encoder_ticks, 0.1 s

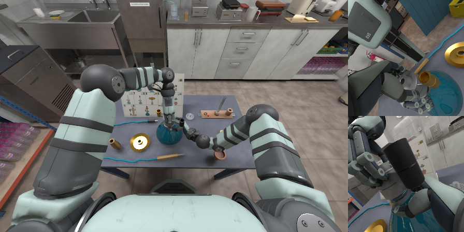R joints 87 19 22 108 -68 31 -24, 460 24 845, 8 97 -22, 100 -9 0, 50, tips 14 9 104, 18 68 105, 4 76 105, -10 85 102. L joints 117 -7 17 64 -44 -86 -112, 459 35 917, 0 0 -100, 99 12 0, 49, tips 12 -9 104, 18 -70 105, 3 -72 105, -11 -67 102. Torso joints 684. Base. Head 0 55. Camera 126 0 1406, 57 0 -82, 0 -100 0
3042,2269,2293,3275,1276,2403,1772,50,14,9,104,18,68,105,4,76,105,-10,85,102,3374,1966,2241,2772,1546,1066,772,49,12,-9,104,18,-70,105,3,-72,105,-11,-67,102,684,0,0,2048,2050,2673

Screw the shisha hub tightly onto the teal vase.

3038,2268,2292,3271,1277,2404,1771,35,9,38,98,18,55,103,4,66,104,-11,80,103,3348,1903,2213,2698,1469,959,663,34,16,-55,86,17,-42,99,4,-54,101,-11,-60,101,683,0,0,2048,2050,2673
